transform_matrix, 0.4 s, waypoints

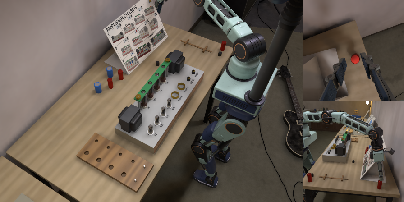R 712 -350 924, 24 -2 -97, -8 -100 0, 42. Base. Camera -101 1049 2040, 32 -52 -79, -85 -52 0
matrix: 0.967 -0.080 0.243 0.712 -0.077 -0.997 -0.019 -0.350 0.243 -0.001 -0.970 0.924; gripper: 0.042
base: 0.000 0.000 0.000

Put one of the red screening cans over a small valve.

matrix: 0.968 -0.071 0.242 0.714 -0.069 -0.997 -0.016 -0.353 0.243 -0.001 -0.970 0.873; gripper: 0.050
